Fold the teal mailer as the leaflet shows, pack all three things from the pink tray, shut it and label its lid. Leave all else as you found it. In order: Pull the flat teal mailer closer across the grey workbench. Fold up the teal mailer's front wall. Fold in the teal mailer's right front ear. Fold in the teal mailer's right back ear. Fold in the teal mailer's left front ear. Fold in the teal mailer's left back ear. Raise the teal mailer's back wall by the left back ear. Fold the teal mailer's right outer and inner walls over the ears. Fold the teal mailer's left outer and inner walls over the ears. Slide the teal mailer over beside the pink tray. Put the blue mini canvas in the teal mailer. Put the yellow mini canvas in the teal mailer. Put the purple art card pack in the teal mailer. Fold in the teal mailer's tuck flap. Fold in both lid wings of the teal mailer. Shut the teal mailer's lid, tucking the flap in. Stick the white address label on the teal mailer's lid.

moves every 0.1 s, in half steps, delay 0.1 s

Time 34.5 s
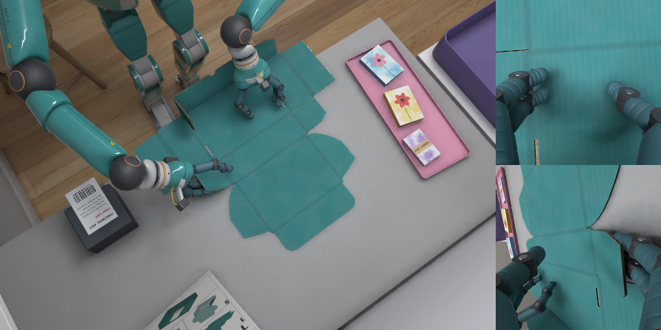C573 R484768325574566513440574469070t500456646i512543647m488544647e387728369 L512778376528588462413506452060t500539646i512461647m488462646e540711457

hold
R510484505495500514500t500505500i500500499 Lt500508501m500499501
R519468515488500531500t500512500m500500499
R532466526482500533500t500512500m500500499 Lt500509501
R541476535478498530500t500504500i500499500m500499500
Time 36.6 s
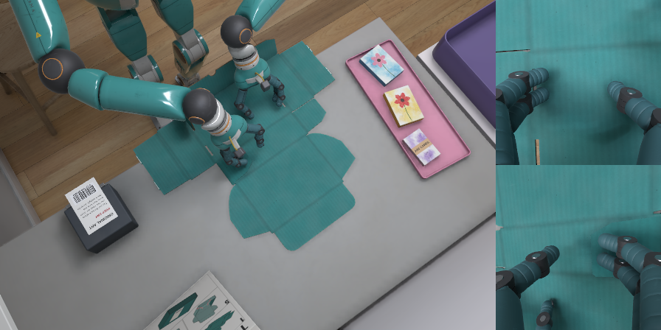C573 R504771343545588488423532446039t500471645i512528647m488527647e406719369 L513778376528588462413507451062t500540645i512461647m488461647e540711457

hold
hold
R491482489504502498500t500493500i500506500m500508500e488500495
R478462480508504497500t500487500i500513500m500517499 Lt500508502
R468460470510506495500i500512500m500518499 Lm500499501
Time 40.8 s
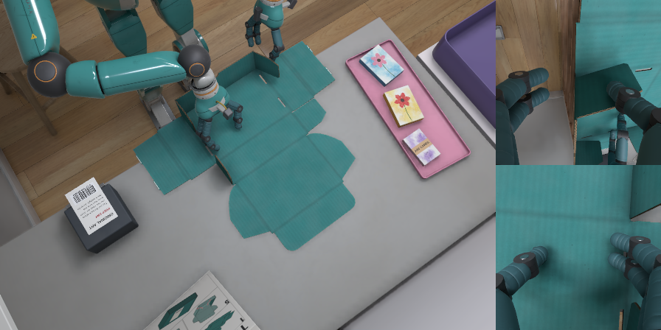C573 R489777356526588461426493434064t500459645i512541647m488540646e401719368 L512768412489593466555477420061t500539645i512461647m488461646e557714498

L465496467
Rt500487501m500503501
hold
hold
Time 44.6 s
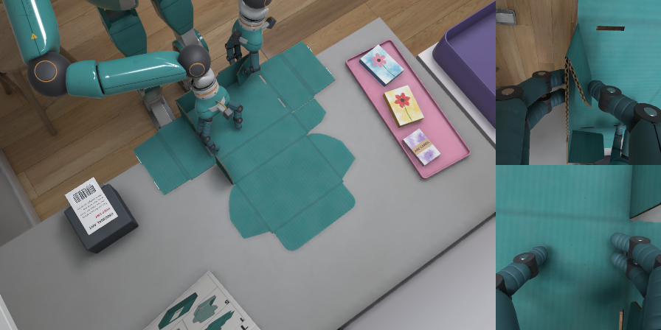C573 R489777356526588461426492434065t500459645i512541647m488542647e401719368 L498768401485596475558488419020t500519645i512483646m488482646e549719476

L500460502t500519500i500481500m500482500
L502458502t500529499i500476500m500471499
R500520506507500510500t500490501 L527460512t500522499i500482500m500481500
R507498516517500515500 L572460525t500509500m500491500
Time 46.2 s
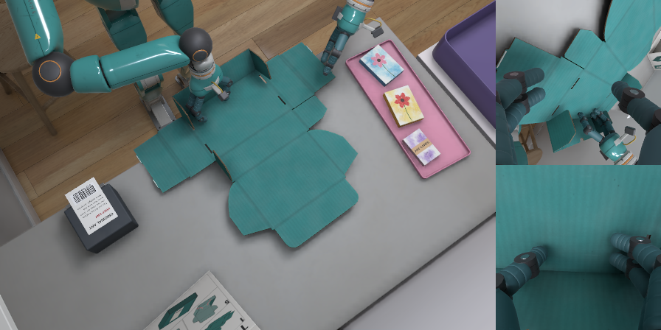C573 R481778376511598481425496434065t500458646i512541646m488541646e403720368 L554758394462570440477430433070t500544646i512457646m488457646e556718503

R496512502489502493500 L522544422472526496500
R498510500494502496500 L505554439482516497500
Rt500499500 L493558462492508497500
R498508498500500500500 L493542483
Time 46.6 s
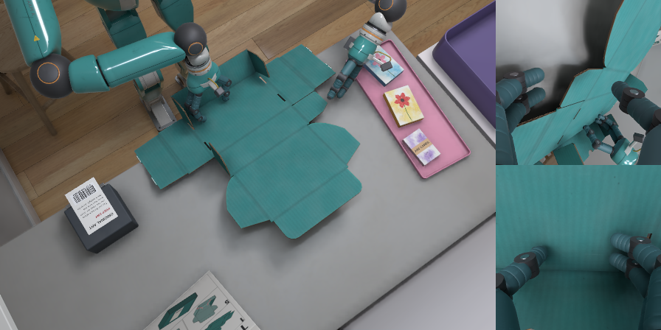C573 R481779377515596475424495435065t500458646i512541646m488541646e401721368 L557767380452560436464420452070t500544646i512457646m488457646e549725483

R498508498500500500500 L498520494
Ri500501501
hold
hold
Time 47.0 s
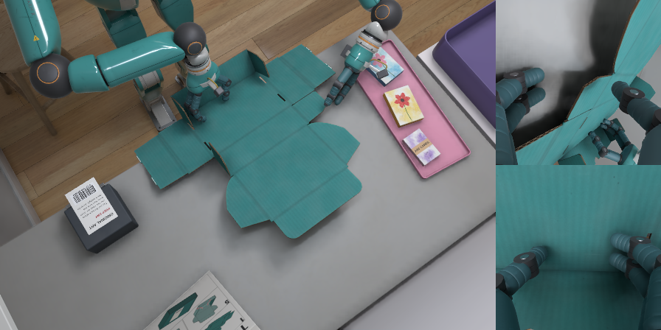C573 R480779377515595474424495435066t500458646i512540646m488541646e401721368 L557771378452560436463420453070t500544646i512457646m488457646e547727480

hold
hold
L500500502
R500508498
L500502500
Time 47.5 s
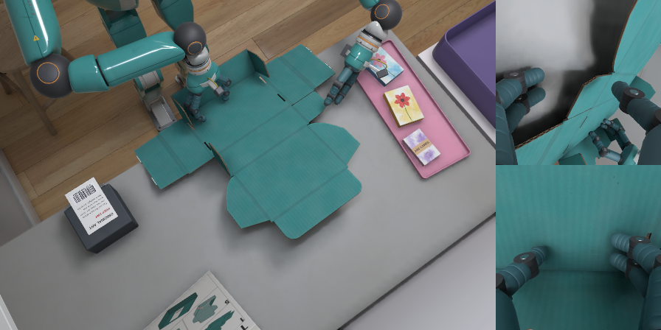C573 R480779377515595474424495435066t500458646i512540647m488541646e401721368 L557770379452560436463420452070t500544646i512457646m488457646e547727480

hold
Rt500500499i500502500
L496502496
L483502487
Ri500502501 L472502480
Rt500500501 L470502478
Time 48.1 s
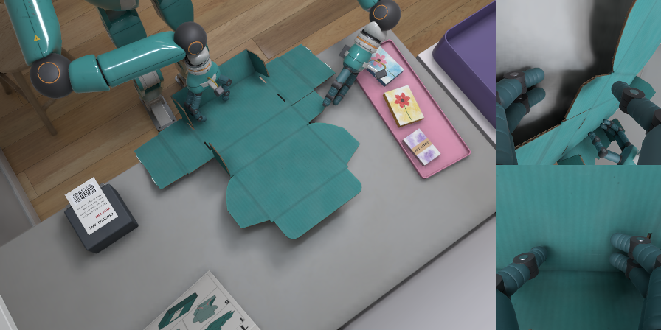C573 R480779377515595474424494435066t500458645i512541646m488541646e401721368 L555771378452560436463420452070t500544646i512457646m488457646e547728480

L470502478
L470502478500498500500
R503498492504496502500 L475502482
R511472481513490509500 L487502491
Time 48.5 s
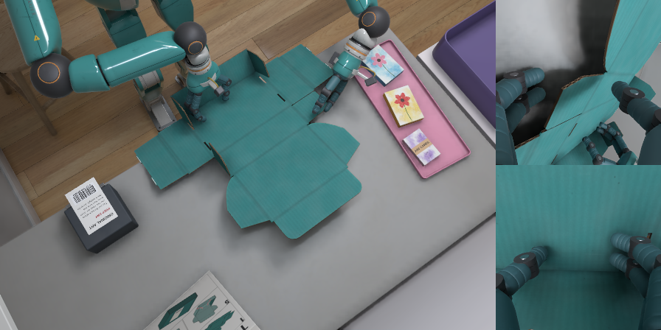C573 R480779377515595474424495435066t500458645i512541647m488541646e401721368 L548771373453560435464420452070t500544646i512457646m488457646e546729478

R520452472512482505500
R528456474495472490500i500499499
R532476478478466476500 Lm500501500
R539490479474464472500
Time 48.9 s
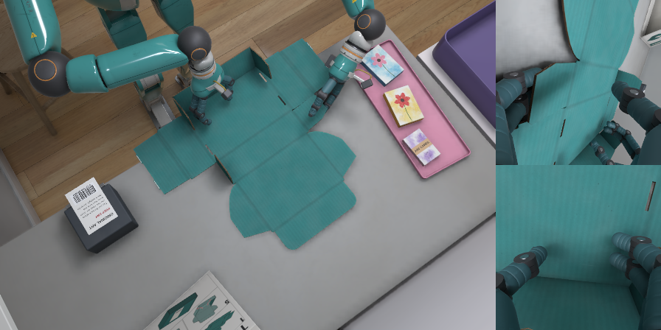C573 R484772372518596480433496426067t500458646i512542647m488541646e402716367 L547771371453560435464420452071t500544646i512457646m488456646e546729478

R543498481476462472500
R543506483476460472500 L500500498502500498500
R537520485478464476500 L500498496504500496500
R525544490485474483500 L500496496504500494500
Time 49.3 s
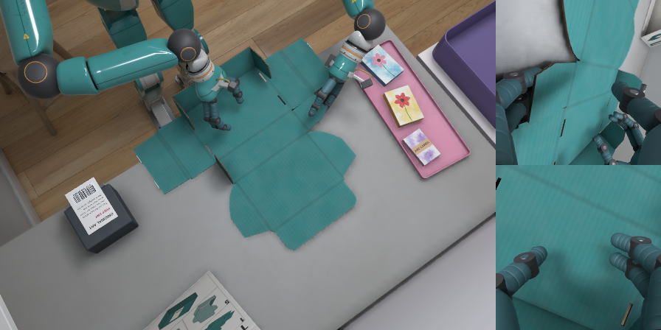C573 R494770368544585471456492410066t500458646i512541646m488541646e396717366 L547771371453561436463420452071t500544646i512457646m488456646e546729478

R514556495493486490500 L498496496504500494500m500502500
R506548498498494496500 L498496496504500494500
R498540498 L500498496504500496500
hold
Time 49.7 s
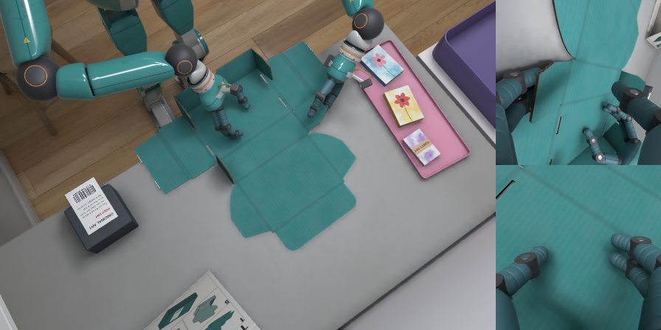C573 R499777367557578473469490406064t500460645i512541646m488541646e394722367 L546769371456564437459424450071t500544646i512457646m488456647e546727477

Rt500497501 L502504496
Rt500496501
R494538494498504506500t500495501
Rt500494502m500498501
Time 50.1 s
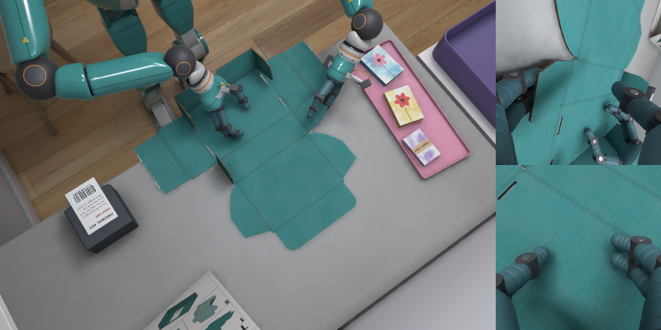C573 R499777367558577473469490405064t500461644i512541646m488542646e393722367 L546770371457565438459424449071t500544646i512457646m488456646e546727476

Lm500503500
Rt500494502
Rt500494502
Rt500493502m500498501 L504494496
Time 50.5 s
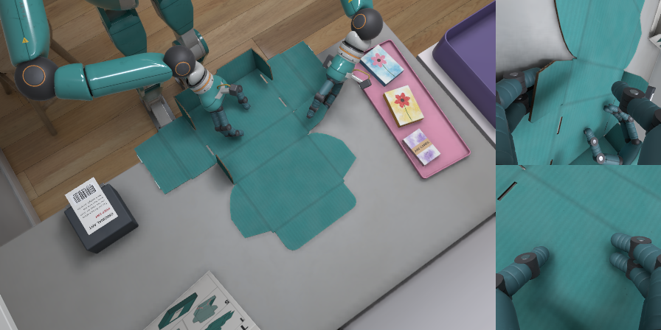C573 R499777367558577473469491405064t500460645i512541646m488541646e393722367 L546770371457565438459424449070t500544646i512457646m488457647e546727477

L504494494
Rt500493502 L504496494
Rt500492501m500499501
L504498496
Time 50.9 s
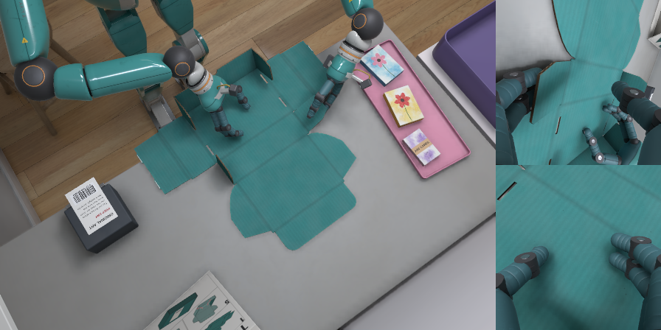C573 R499777367558577473469491405064t500459645i512541646m488541646e393722367 L546770370457565438459424449070t500544646i512457646m488457647e546726476

Rt500492501
L500494494502502496500t500493500i500507500m500501500
Rm500500501 L491484493509502483500t500488500i500512500
L483474489514502473500t500488500i500512500m500501500
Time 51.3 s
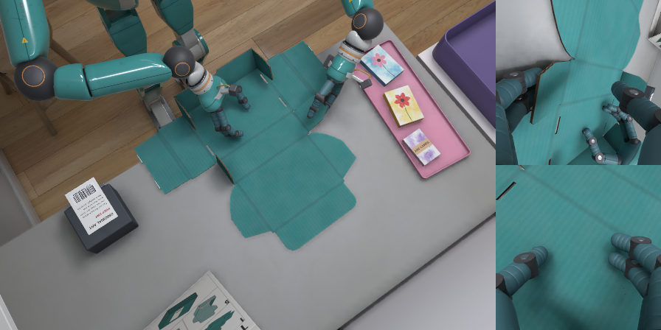C573 R499777367558577473469490405065t500459645i512541646m488540646e393722367 L546769370457566438458425449069t500543646i512458646m488457647e546726476

Rm500501501 L475472486512502469500t500499500i500501500m500501500
Rt500492501 L467476482510504467500t500496499i500503500m500507500
L458484479512504467500t500487496i500510498m500514498
L452492474512504469500t500477493i500519496m500521497
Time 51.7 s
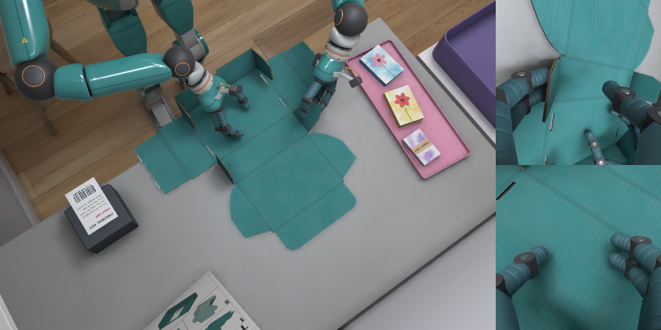C573 R499777367558577473469490405065t500459645i512541646m488540647e393722367 L540764368473579445442441444056t500535646i512463647m488459647e549718474

Rm500502501 L447502468508504471500i500516496m500517497
Rt500491501 L445514464506506473500t500482494i500518496m500520496
L449528464504506480500t500514505i500493503m500498502
L458538469503506484500i500490504
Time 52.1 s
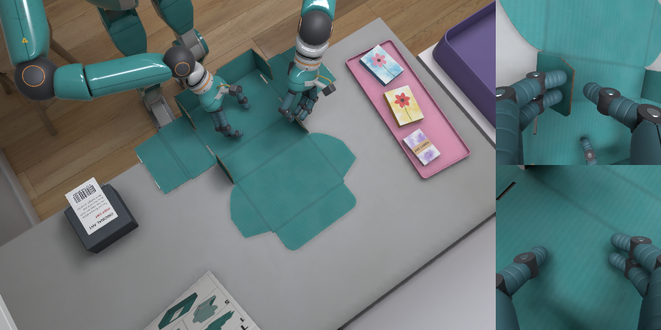C573 R499777367558577473469490405065t500459645i512541646m488540647e393722367 L529764362490587451428459443015t500512639i512482643m488478644e545713464

Rm500503501 L468542476501506488500m500489504
L481536483499504492500t500507502m500492503
L493522490m500494502
hold
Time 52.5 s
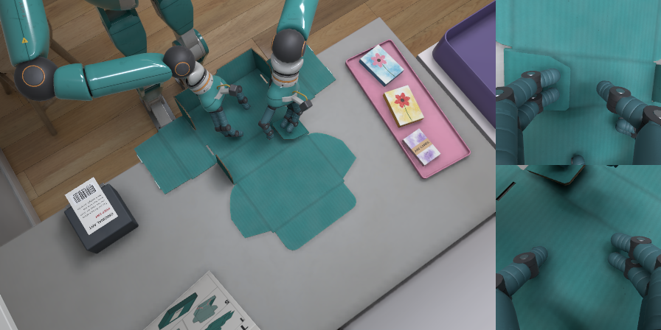C573 R499777367558577473469490405065t500458645i512541646m488540647e393722367 L521771357496588452422467446039t500529645i512473647m488471647e539716458

Rt500490502m500504501 Lm500498500
hold
Lm500500499
Rt500490501 Lm500501499
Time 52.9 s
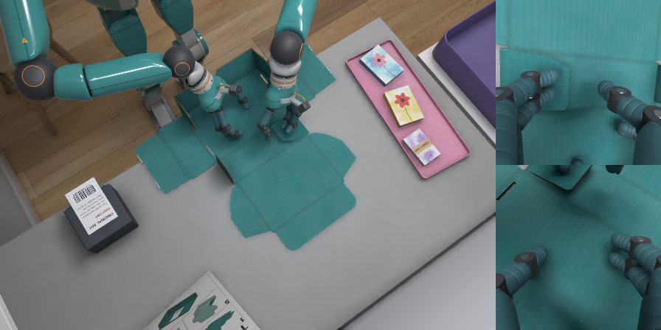C573 R499777367558577473469491405065t500459646i512541646m488540647e393722367 L521772357496588452422467446041t500529645i512473647m488469648e539716457

Rm500505500 L504506498
L504508498m500502499
Rt500491500
L502504498
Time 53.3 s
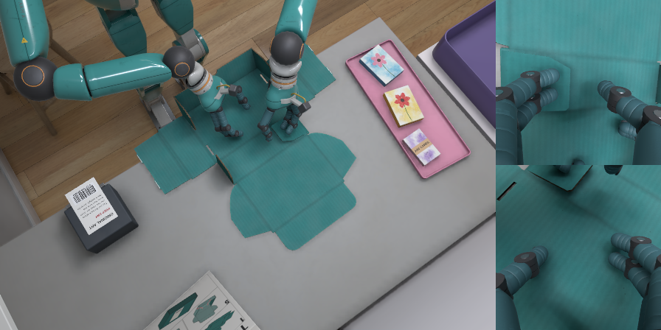C573 R499777367558577474469491405065t500459646i512541646m488540647e393722367 L521773357496588452422467446040t500529645i512473647m488471647e539716458

Lm500501500
Rm500505501 Lm500501500
Rm500506501 L510492503502500504500t500495500i500505500m500505500
L527468512501496510500
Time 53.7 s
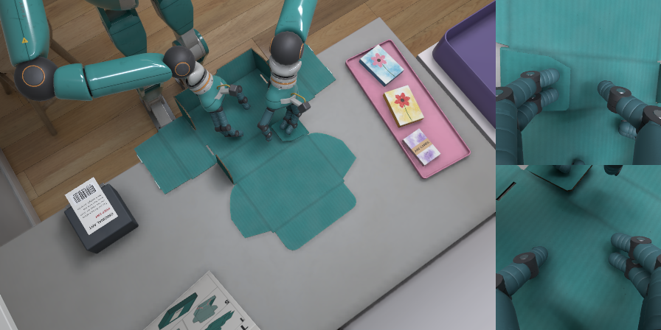C573 R499777367558577473469490405065t500459645i512541646m488540646e393722367 L521773357496588452422467446040t500529645i512473647m488472646e539716458

L544454521499494514500t500495500i500505500m500504500
L554462528498494520500t500496500i500503500m500504500
L554480530499494514500t500494499i500505499m500504500
L542496529504498500500t500486496i500511497m500510498
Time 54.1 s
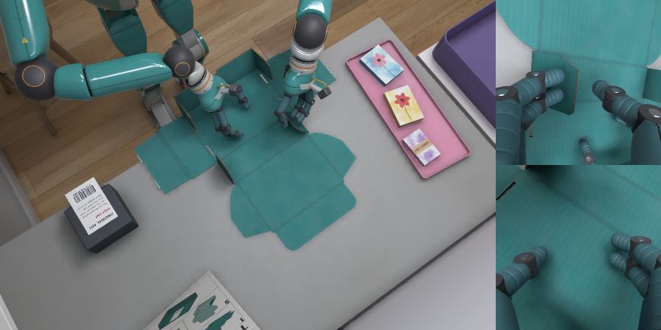C573 R499777367558577473469490405065t500459645i512541646m488540646e393722367 L530764363488586451429458443028t500523645i512478647m488477646e545713464

Rm500506501 L526508522511502485500t500500501i500501500m500501500
L511512515514502475500t500504501i500497501
L503514512514504471500
L501516510514504471500m500498501
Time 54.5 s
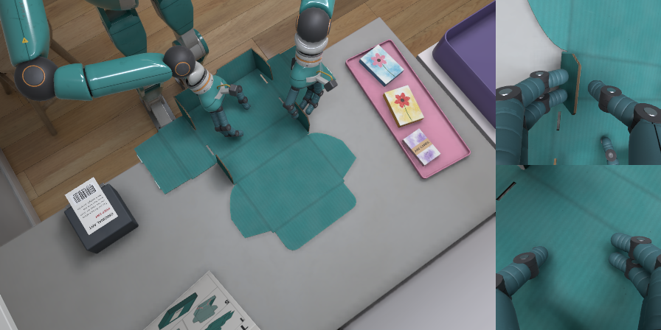C573 R499777367558577473469490405065t500459645i512541646m488541646e393722367 L535765368500591458424472441023t500520645i512481646m488480646e547711467

Rm500507501 L503514510516504471500i500499500
L503514512516504469500
L503512508512504475500
L500508502
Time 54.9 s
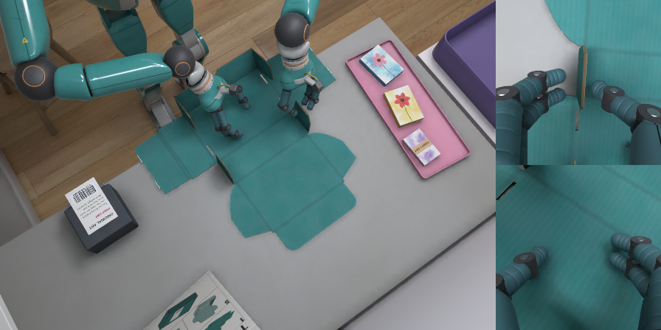C573 R499777367558577473469490405065t500459645i512541646m488541646e393722367 L535768371519592467418497442026t500522645i512479647m488479647e545708462

L502504498502500498500
Rt500491502
L504504498
Lt500495500i500505500m500505500
hold
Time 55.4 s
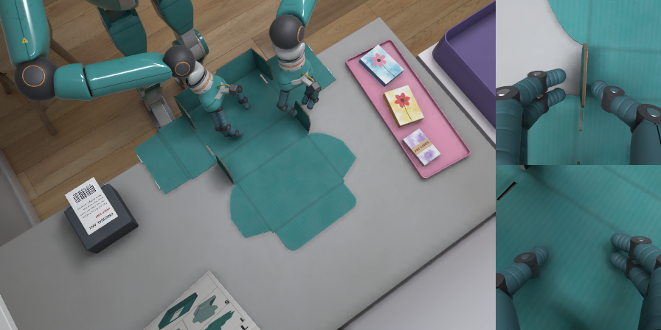C573 R499777367558577473469491405065t500459646i512541646m488541647e393722367 L535768372522592468418500443026t500522645i512479647m488479647e545707461

Li500505500m500505500
Rt500490501 Lt500495500i500505500m500506500
Lt500495500i500505500m500505500
Li500505500m500506500
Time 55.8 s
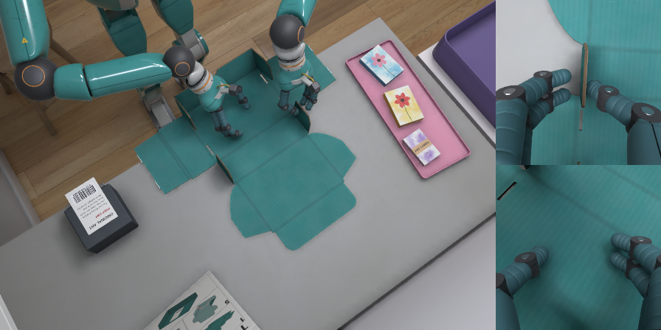C573 R499777367558577473469491405065t500459646i512541646m488541647e393722367 L535768372522592468418500443014t500516645i512485647m488485647e545707461

Lt500495500i500505500m500506500
Lt500495500i500505500m500506500
Lt500495500i500505500m500506500
Rt500490500 Lt500495500i500505500m500505500
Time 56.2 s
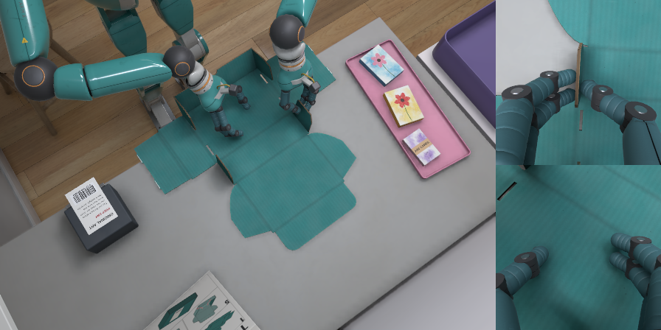C573 R499777367558577473469491405065t500459646i512541646m488541647e393722367 L535768372522592468418500443002t500510645i512491647m488492647e545708461

Lt500497498i500503498m500504498
Lt500488493i500509495m500510494
Lt500479488i500516492m500517491
Lt500476486i500518491m500518490
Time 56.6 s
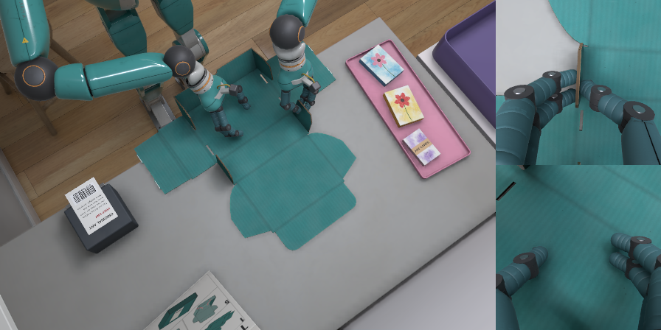C573 R499777367558577473469490406065t500459645i512541646m488541647e393722367 L536768372522592468418500442000t500509645i512493646m488494646e545708461

hold
Lt500478487m500518490
hold
L500500498
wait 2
L491498511504500502500
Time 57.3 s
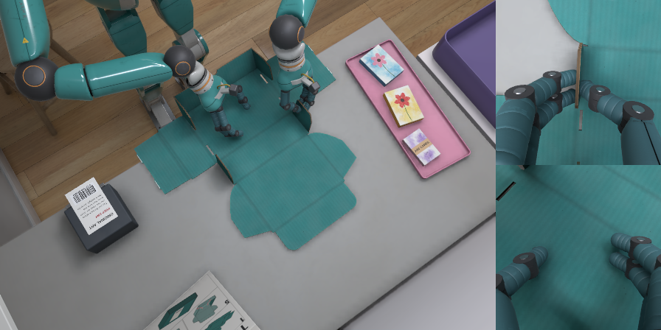C573 R499777367558577473469490406065t500459645i512541646m488541647e393722367 L535768372522592468418500443000t500508644i512493646m488494646e545708461

Rt500490501 L480498526506498506500
L474506534509498507500
Rt500491502 L470514534509496507500
L466524529503486508500
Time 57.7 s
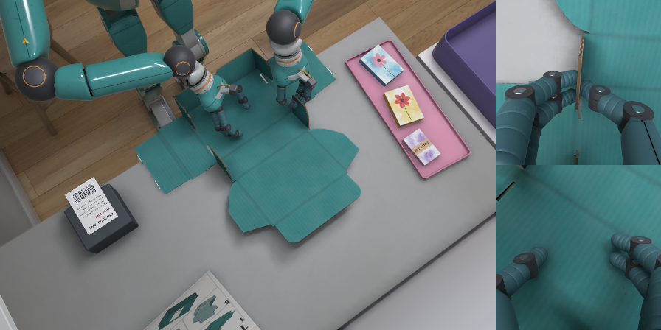C573 R499777367558577473469490406065t500459645i512541646m488541647e393722367 L532767376520593471419499442000t500508645i512494645m488494646e546707463

L466532523499476508500
Rm500506500 L469534516497470508500i500515493m500520489
L473536510495468508500
L476536506495468508500i500513495m500522489
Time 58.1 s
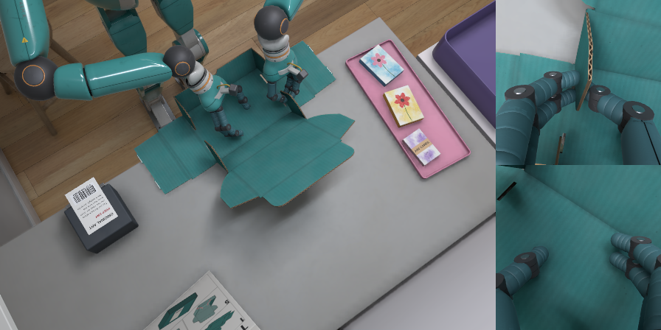C573 R499777367558577473469491405065t500459645i512541646m488542647e393722367 L526769380521593471429494430000t500508644i512495644m488492647e546710464

Rt500490501 L480536502494468506500
L484536497494468506500
L488534495494468506500
Rt500489501m500504501 L491530493492468507500i500512496
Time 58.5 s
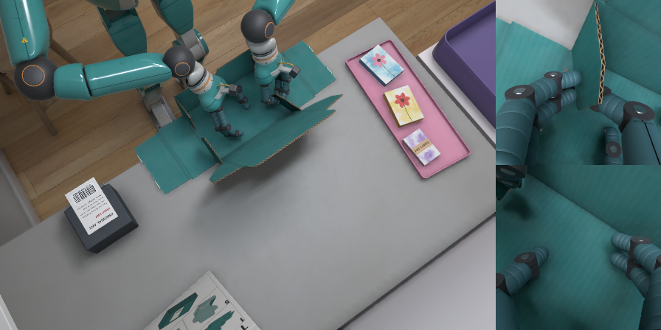C573 R499777367558577473469491405065t500460645i512541646m488542646e393722367 L521773380525592470448487416000t500509645i512495644m488492647e543715462

L491530491490470507500
L496524494494480504500
hold
hold
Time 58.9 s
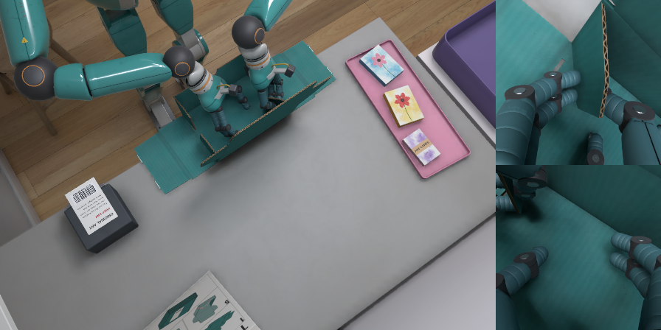C573 R499777367558577473469491405065t500459645i512541646m488541647e393722367 L519776378529591469466480408000t500509645i512495644m488493647e540719460

R500518498498502504500
R500494498500502500500
R488452501502506502500m500503500
R472410500504514502500t500499500m500499500
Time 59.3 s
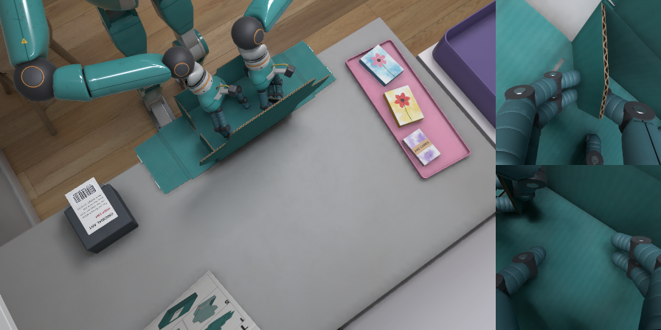C573 R498777367558577474469491405073t500453646i512541646m488545647e392722367 L519776378529591469467480408000t500509645i512495644m488493647e540719460

R454410499514532505500t500506499m500496499
R442436496525546508500t500508499 Lt500476486i500511496
R433450491529554510500
R423458484531554510500
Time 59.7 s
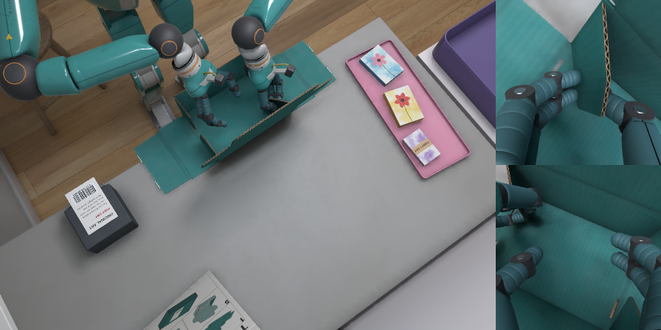C573 R489758366550581470449500414070t500455646i512541646m488542647e388714363 L519776378529591469466480408000t500509645i512495645m488493647e540718460

R408472477527548508500
R400484471524540504500
R406494477533534491500
R417504486545530479500
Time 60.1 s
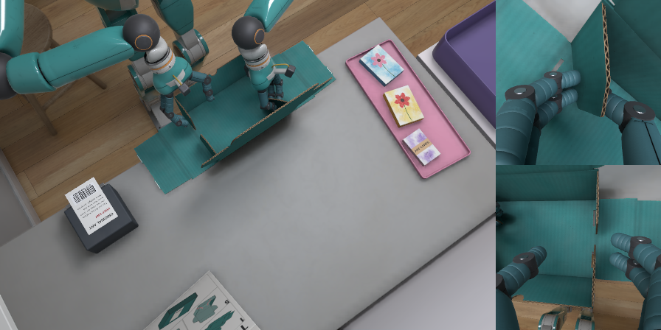C573 R469750362536589471422512439067t500457645i512541646m488542646e376709362 L519776378529591469466480408000t500509645i512495645m488493647e540718460

R421510490548530470500
R423512490548530468500
R427528485548528470500
R432546475548528470500
